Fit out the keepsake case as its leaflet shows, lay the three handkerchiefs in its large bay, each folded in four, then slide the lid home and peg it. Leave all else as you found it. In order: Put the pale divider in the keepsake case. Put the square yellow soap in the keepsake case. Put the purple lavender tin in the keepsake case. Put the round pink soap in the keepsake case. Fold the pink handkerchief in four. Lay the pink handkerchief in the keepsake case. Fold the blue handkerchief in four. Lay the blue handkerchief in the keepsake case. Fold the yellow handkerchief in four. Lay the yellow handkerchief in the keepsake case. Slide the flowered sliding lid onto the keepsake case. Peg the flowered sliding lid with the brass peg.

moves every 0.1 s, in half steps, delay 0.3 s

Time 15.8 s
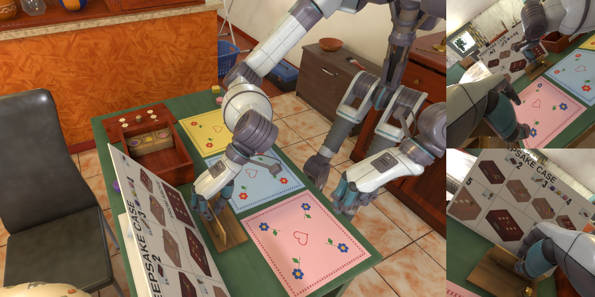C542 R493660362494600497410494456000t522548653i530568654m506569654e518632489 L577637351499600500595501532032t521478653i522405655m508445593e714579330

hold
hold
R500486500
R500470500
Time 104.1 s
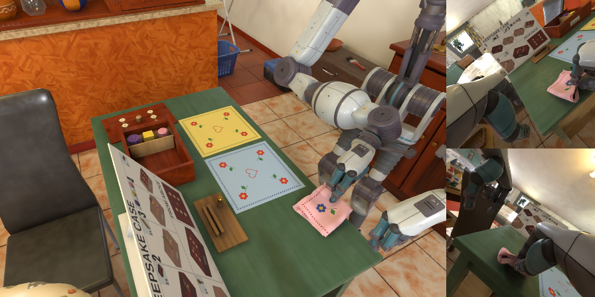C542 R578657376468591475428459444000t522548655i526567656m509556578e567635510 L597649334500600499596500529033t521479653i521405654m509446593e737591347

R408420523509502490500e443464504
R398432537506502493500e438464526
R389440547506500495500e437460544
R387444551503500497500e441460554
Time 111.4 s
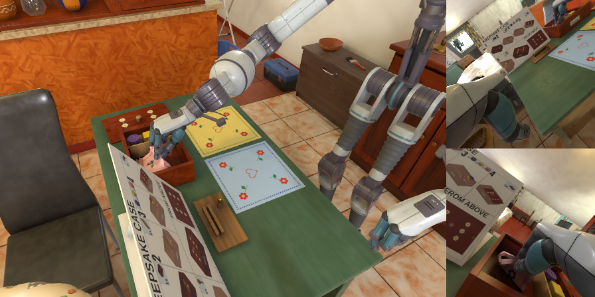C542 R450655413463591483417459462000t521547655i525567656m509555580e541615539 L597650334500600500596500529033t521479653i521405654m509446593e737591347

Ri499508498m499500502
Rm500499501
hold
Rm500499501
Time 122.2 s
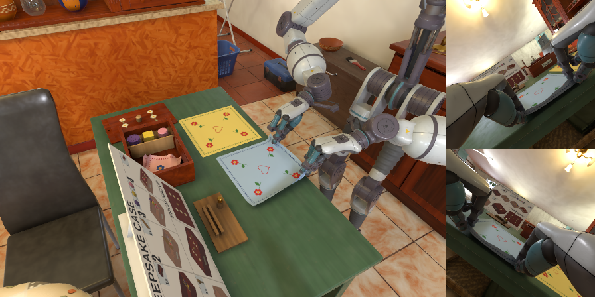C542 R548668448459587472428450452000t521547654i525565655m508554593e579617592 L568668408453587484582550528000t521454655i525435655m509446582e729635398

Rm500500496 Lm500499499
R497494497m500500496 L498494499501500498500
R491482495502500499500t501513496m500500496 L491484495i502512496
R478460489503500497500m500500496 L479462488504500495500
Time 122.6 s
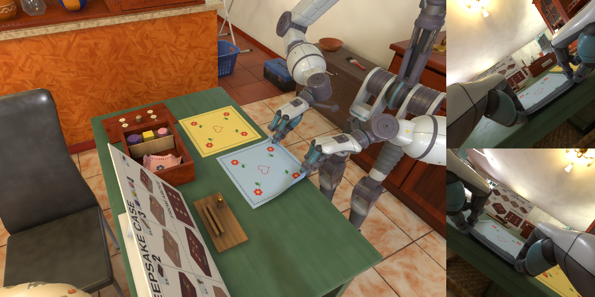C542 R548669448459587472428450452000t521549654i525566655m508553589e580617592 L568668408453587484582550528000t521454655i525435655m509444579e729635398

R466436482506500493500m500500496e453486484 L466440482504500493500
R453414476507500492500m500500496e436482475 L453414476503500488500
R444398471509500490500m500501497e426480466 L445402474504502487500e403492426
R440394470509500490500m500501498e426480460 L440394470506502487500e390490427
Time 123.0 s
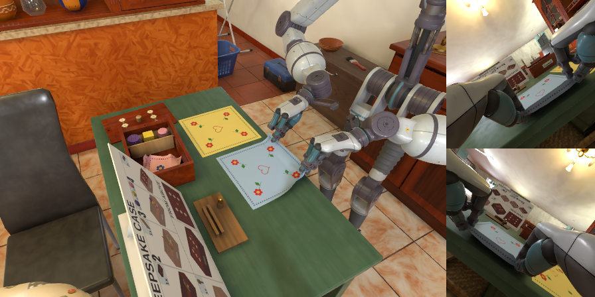C542 R546665448460587473427451452000t522549654i525566655m509553584e578616591 L567665408454587484583548528000t520454655i525435655m509444578e726635395

R437388467507500490500m500502498e424480453 L437390467505500489500e383486435
R435392467507500492500e425480449 L433392466505500491500
R429392465e428478446 L427394464502500492500
R424394461e431478443 L424396461
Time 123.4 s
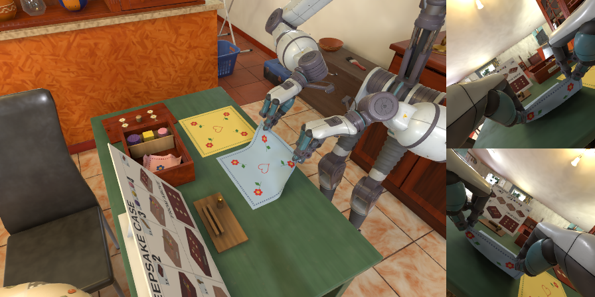C542 R536646442465591477424458450000t522549654i525566656m509554580e564613585 L557646403461591487586542529000t520454655i525435655m509444578e708634382

R419398458e436476442 L420398460
R431404445e441486425 L431404445499500502500
R449410425e448502398 L451412423
R485436402499500502500e462522372 L488438399
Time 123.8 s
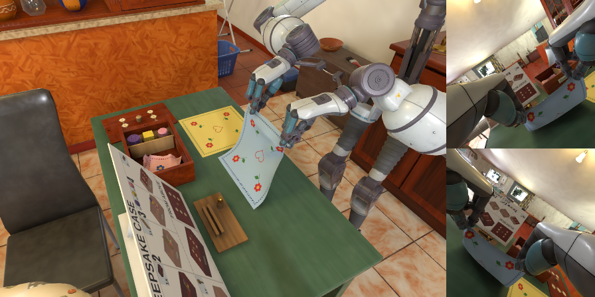C542 R522624435469593480423463449000t522549654i525567656m509556579e550608574 L543625396465593489588537530000t520454655i525435655m509444578e684630372

R523464384e480536355 L526464381
R553486376e498542349 L553486376
R563496377e510538351 L565496377
R564496379e517530355 L564498379
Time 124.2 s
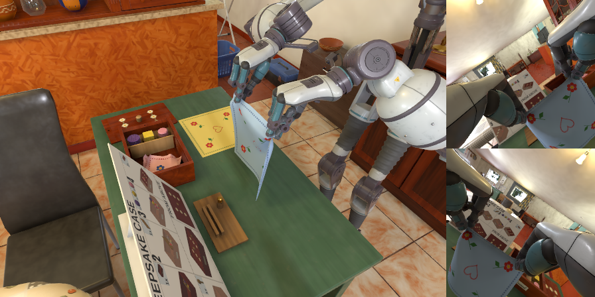C542 R512607421469593480423463449000t522549654i525567656m509556579e539608554 L532608382465593488588537530000t520454655i525435655m509444578e671622362

R564500381e522522361 L564502379
R564502381e526516366 L562504378
R565506382e531510372 L565504382
R571522404e537514402 L569520405
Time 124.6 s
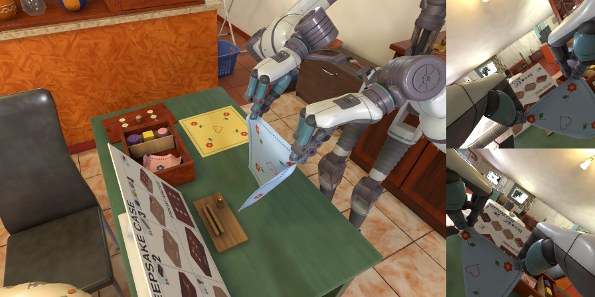C542 R523605396469593480423463449000t522549654i525567656m509556579e540615524 L544606357465593488588537530000t520453655i525435655m509444578e689613351

R576546445500500500500e542524448 L575544443
R576566491e543536494 L575566486501500498500
R569576520499500498500e541540524 L570574516
R563578533e538538540 L564576531501500498500
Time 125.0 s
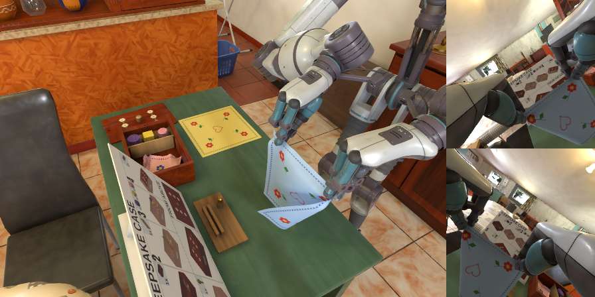C542 R538608372469593480423463449000t522549654i525567656m509556579e548619497 L559609333465593489588537530000t520453655i525435655m509444578e714601345

R561580532501500498500e538536542 L563580535501500496500
R564578531503500497500e538532540 L562578530
R564578531e539532538 L564578531501500496500e565506542
R564570531503500497500e539528536 L564570531
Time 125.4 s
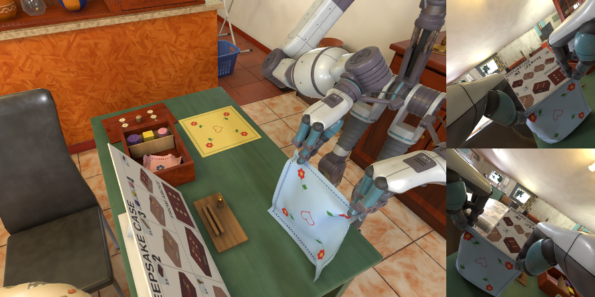C542 R551621375469593480422463449000t521549654i525567656m509556579e554625501 L571622335465593489588536530000t520454655i525435655m509444578e727600349

R565568533e538528534 L563568533501500496500
R563560533503500497500e537524530 L561560532501500496500
R563558533504500495500e537524530 L561560532502500494500
R564554531e536522527 L562554530502500494500
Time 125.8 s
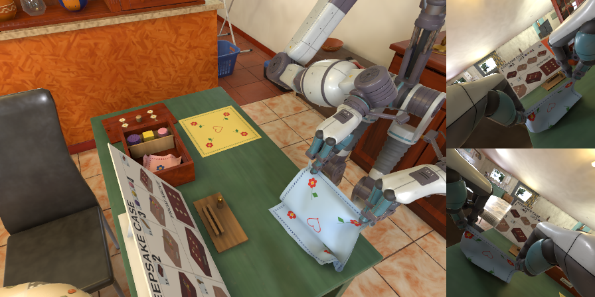C542 R565638381471594481422466448000t521550654i525566656m509556579e564633511 L586639342467594490589534530000t520454655i525435655m509444578e743601358

R564552531503500497500e536520525 L564552531502500494500
R565552533504500495500e538520526 L564552531502500494500
R563548533504500495500e539518524 L561550532502500494500
R563550533504500495500e536518525 L561552532
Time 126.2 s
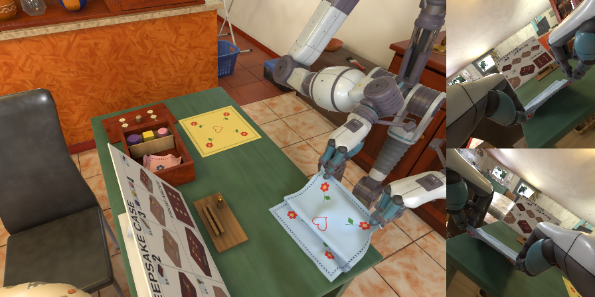C542 R576648387473595482421468448000t521550654i525566656m509556579e570636515 L597649347470595490590532531000t520454655i525435655m509444578e751599363

R562548530503500497500e535516523 L560550530502500494500
R555542526503500497500e532512520 L553544526
R541532518 L539530517501500496500
R518514509504500495500 L520512510504500495500
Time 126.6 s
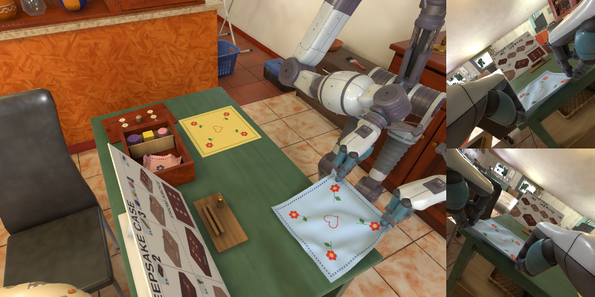C542 R590658394476596484420472447000t521550654i525567656m509556579e577640520 L609659354473596491591529531000t520454655i525435655m509444578e761596371

R502494501507500490500 L500492500505500489500
R480468490511500484500 L478470489506500481500e464488446
R461452478515500477500 L460456480508500473500e439508439
R444444471518500474500 L448446472509500469500e417534447
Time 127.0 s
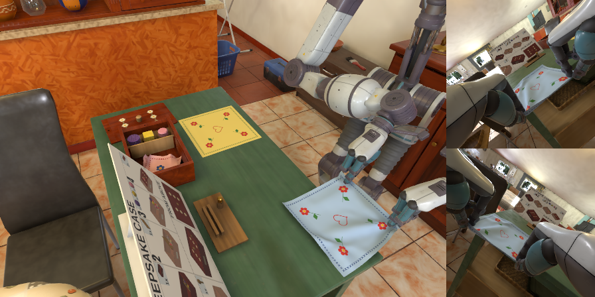C542 R598665398478597486420474447000t521550654i525567656m509556579e582642523 L618666358475597493592526531000t520454655i525435655m509444578e767594375

R435450467518500474500 L438452470511500470500e399566467
R428456462517500478500 L428454467510500474500e382588485
R420468458517500478500 L421468463510500474500e356604500
R411476456515500477500 L413476456508500473500e333606510
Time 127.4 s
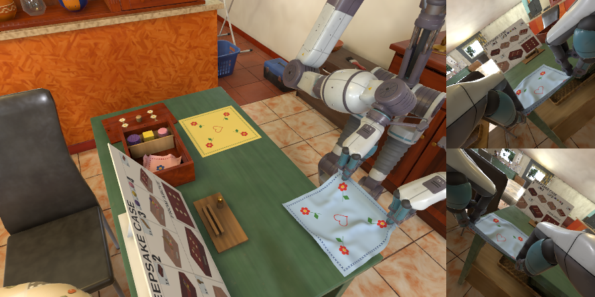C542 R592657395492600495417491445000t521550654i525567656m509556579e579641517 L612658355491600497594509532000t520454655i525435655m509444578e756596365

R404490451515500477500e458468444 L405490454508500471500e321582500
R403508453515500475500e430452448 L401506455509500469500e325544479
R405522454515502475500e407436454 L405520456509500469500e339514466
R410534457515502475500e407430461 L412534458508500471500
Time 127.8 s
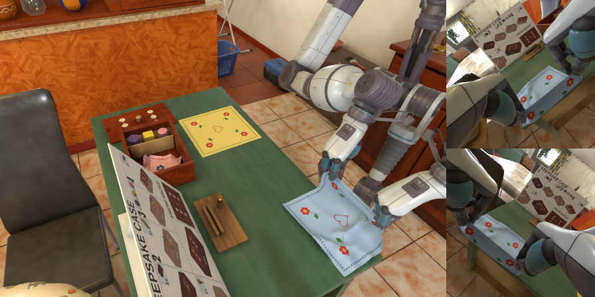C542 R578650388508599506417510445000t521550654i525567656m509556579e573637504 L598651348509600504594490532000t520453655i525435655m509444578e730615364

R423544463515502477500e431442465 L427544464508500473500t503482495
R439548472512500479500e456460471 L444548471505500476500
R457548481509500484500e466468482 L462544481503500484500
R474540488e473476492 L476538489500500492500
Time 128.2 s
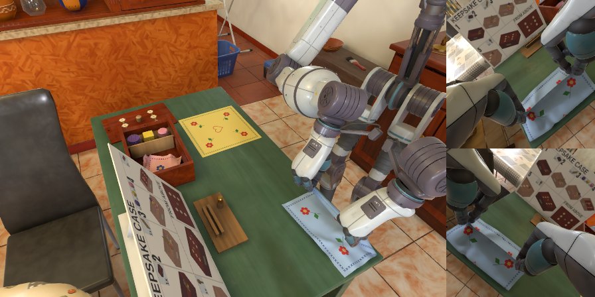C542 R560654379525595518421531447000t521550654i525567656m509556579e557626494 L580654339530595511590468531000t519453655i525435655m509444578e697620359

R485526494501502498500e485486500 L487524494
hold
hold
hold
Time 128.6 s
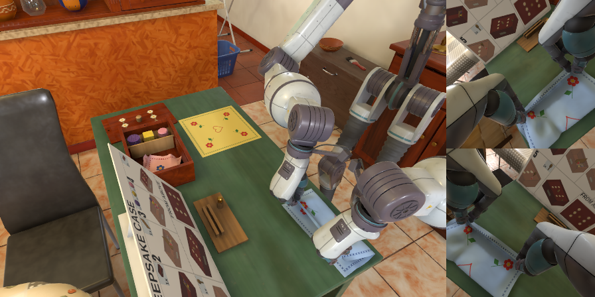C542 R551662374536590525425544450000t521550654i525567656m509556579e549618489 L572663335542590515585456529000t519453655i525435655m509444578e681620358

R499502502
hold
hold
hold
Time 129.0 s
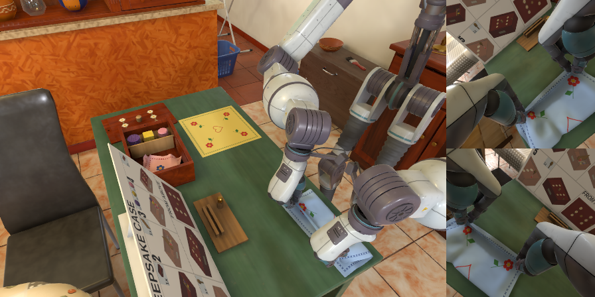C542 R551664374536590525425544451000t521550654i525567656m509556579e549618489 L571665335542590514585456529000t519453655i525435655m509444578e680620358

Rt501510497i501490497 Lt503484496i502511497m500500501
Rt501497499i499503499m500499505 Lt503498498i500498500m500501505
Rt501480500i497520500m500498509 Lt502517499i497478501m500499509
Rt500472500i496526500m500500508 Lt503521499i496473499m500501512
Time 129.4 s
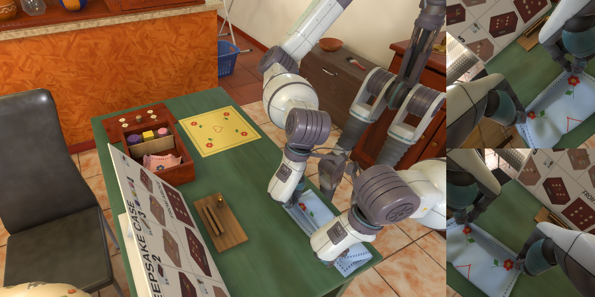C542 R551664374536590525425544451000t521550654i525567656m509556579e549618489 L571665335541590514585456529000t519453655i525435655m509444578e680620358

Rt500476500i497524499m500500504 Lt501525499i497476498m500501509
Ri499511499m500500503 Lt500515499i499489498
Rm500500503
Rm500500505
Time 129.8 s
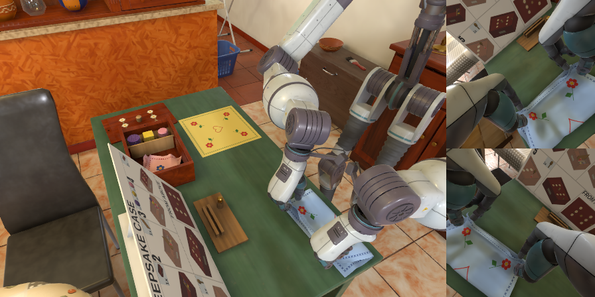C542 R551664374536590525425544451015t522534654i523583656m509554587e549618489 L571665335541590514585456529013t522464654i523417656m509445588e680620358

hold
hold
hold
hold
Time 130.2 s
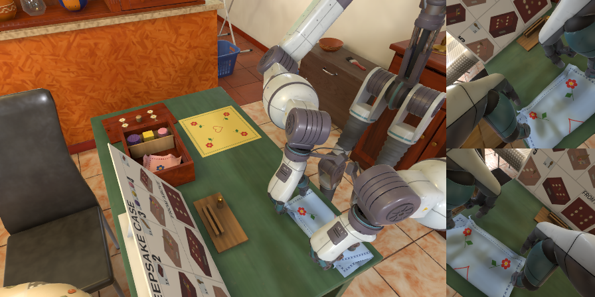C542 R551664374536590525425544451033t521521653i522594655m509554591e549618489 L571665335541590514585456529032t522479653i522406654m509446592e680620358

R498500499498500501500 L497500497499500502500
R493500496494500507500 L491500495497500510500
R483500493490500514500 L484500491495500517500
R474500488485500523500 L475502486492500527500
R470496487479500529500 L471492483489502537500
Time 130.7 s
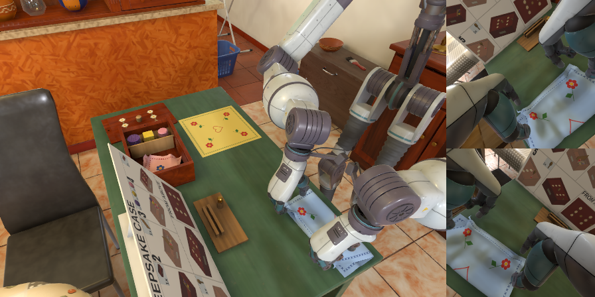C542 R550664374535590524425543450033t521521653i522594655m509554593e549618490 L571665334541590514585457530033t522479653i522406654m509446592e680620358

R472484488475500535500 L477476485485504544500
R475470507475500535500 L496466491486516542500
R469462551480500527500e474498582 L526472497492542527500
R461470593487500517500e465492613 L550488500497566512500
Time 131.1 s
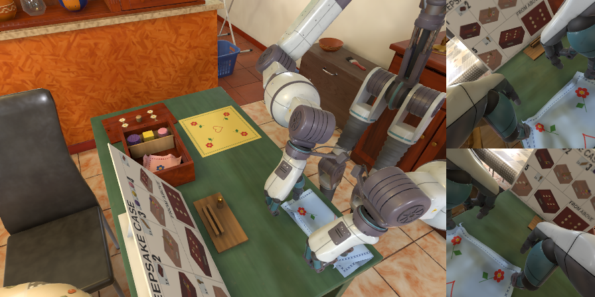C542 R544664371520597513419524446033t521521653i522594655m509554593e548618493 L565664332522597508592476531033t522479653i522406654m509446592e685622360

R448476614493500508500 L558496500499578502500
R445482617 L558500500503580497500
R445484619499498502500 L558500500504578495500
R450484615e477468622 L556502500502574494500
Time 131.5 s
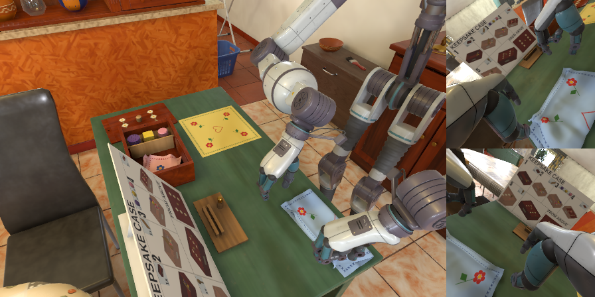C542 R535656385502600501417502445033t521521653i522594655m509554593e542617514 L571660331507600498600493493033t522479653i522406654m509446592e701616355

R456484602499500502500e479464608 L550506500501566496500
R464486581e485466587 L539514501503554497500
R476494555500500500500 L527524500503538497500
R485496531 L515524498501522496500
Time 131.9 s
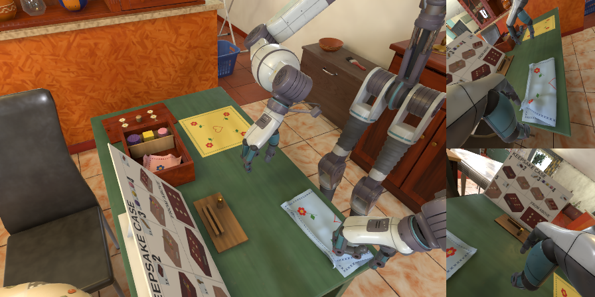C542 R526653405500600500417500444033t521521653i522594655m509554593e539614533 L581660330508599494586490450033t522479653i522406654m509446592e704610349

R492498512 L506516500
hold
hold
hold
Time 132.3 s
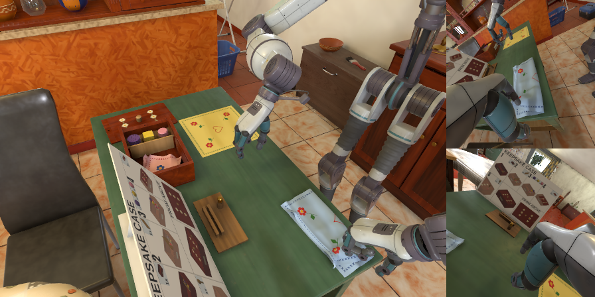C542 R521652415500600499417499444033t521521653i522594655m509554593e537609547 L586664330508599493572489432033t522479653i522406654m509446592e704607347

L506514500502500501500
R500500500 L511526499501500502500
L508534500
L502528499
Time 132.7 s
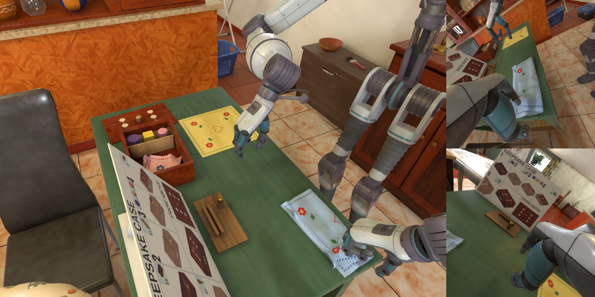C542 R521652415500600499417500444033t521521653i522594655m509554593e537608547 L586664330508599493572489432033t522479653i522406654m509446592e703607347

L500516500
hold
hold
Li500499501
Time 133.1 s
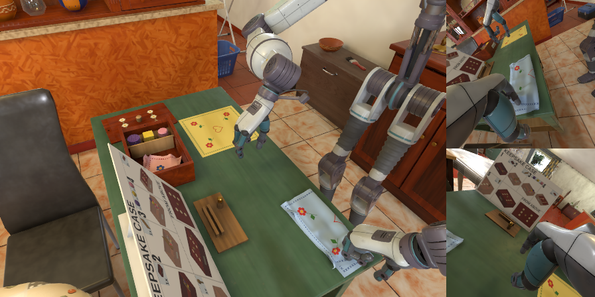C542 R521651415500600499417500444033t521521653i522594655m509554593e537608547 L587670330507600494572491432033t522479653i522406654m509446592e704609349

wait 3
L503504497i500498500
L504504493
L508504486
L511502478i499499500
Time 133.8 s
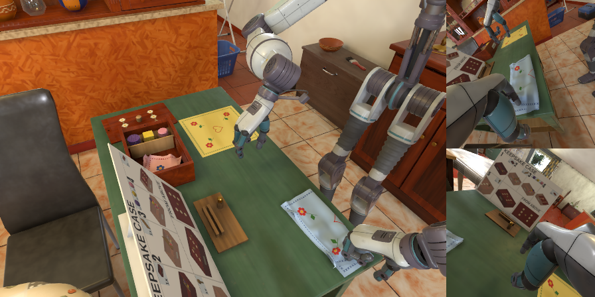C542 R521652415500600499417500444033t521521653i522594655m509554593e537608547 L587670330507600494572491432033t522479653i522406655m509446592e704609349

L512502474
L510504480i500501500
L508504488i500502500
hold
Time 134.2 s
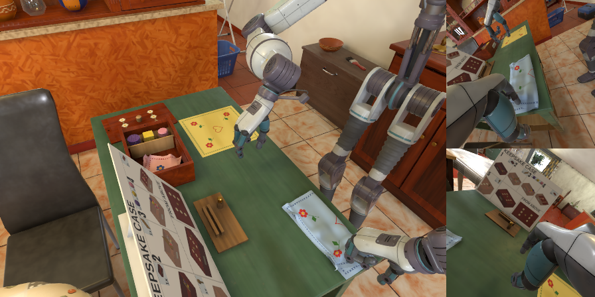C542 R521652415500600499417500444033t521521653i522594655m509554593e537608547 L589670328507600494572491432034t522479653i521403655m509446592e705608349

Li500503500
Li500504500
hold
L501504498502500501500t500499500i500503500
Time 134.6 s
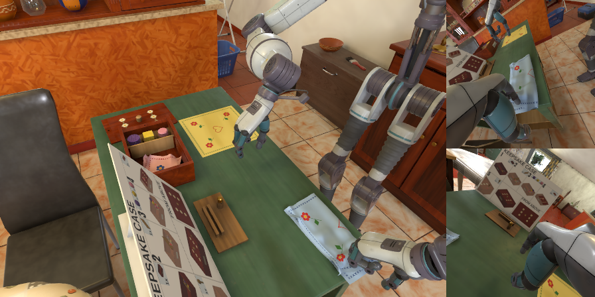C542 R521652415500600499417500444033t521521653i522594655m509554593e537608547 L590670325507600494572491432034t522479653i521404655m509446592e705608348

L501508498516500517500t500496500i501505500
L499512498534500535500i501505500
L499516498542500543500t500496500i501505500
L497516497540500543500t499497500i500505500
L494516498535500537500t499497500i500505500
L494516498532498534500t500497500i501505500
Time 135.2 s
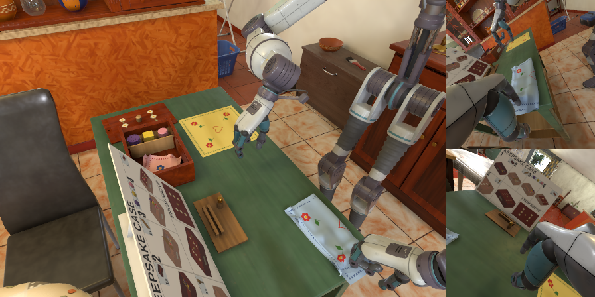C542 R521652415500600499417500444033t521521653i522594655m509554593e537608547 L589671326496600505572506431029t522476653i522408655m509446592e707610351

L490514499529500529500t500496500i500505500
L489516501524500526500t500496500i500505500
L489508503516500517500t500496500i500505500
L494504505508500509500t500496500i501505500
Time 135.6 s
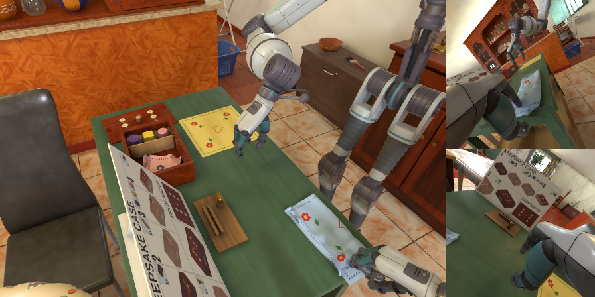C542 R521652415500600499417500444033t521521653i522594655m509554593e537608547 L587673326470591529566542438023t521473653i523414655m509446592e704618358

L498494506t500496500i501505500
L501488502t500496500i501505500
L504482501t500496500i500505500
L502482499t500496500i500505500
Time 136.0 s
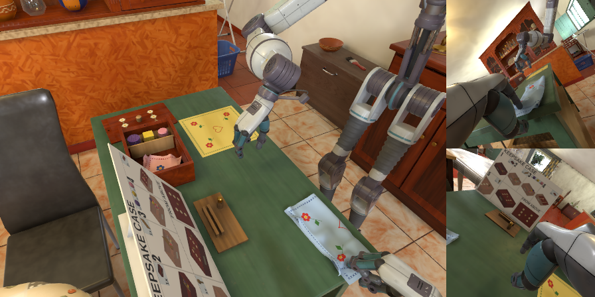C542 R521652415500600499417500444033t521521653i522594655m509554593e537608547 L585674327458581540559558444014t521468653i523421655m509446592e698622361

L502484501499500498500t500495500i501505500
L499486504t500495500i501505500
L498488508495500494500t500495500i501505500
L498492508495500494500t500495500i501505500
